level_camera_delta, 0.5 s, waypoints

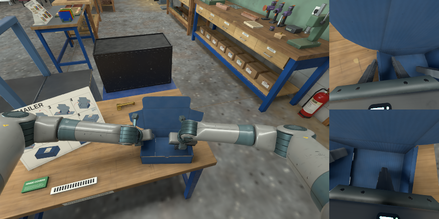R 66 750 435, -14 96 26, 99 14 1, 0. L -98 714 476, 18 84 52, 98 -22 1, 55. Base. Head 0 46. Camera 768, 0 72 69, 100 0 0

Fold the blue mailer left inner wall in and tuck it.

R501505500500500500500 L487510501524498527478 B500500500
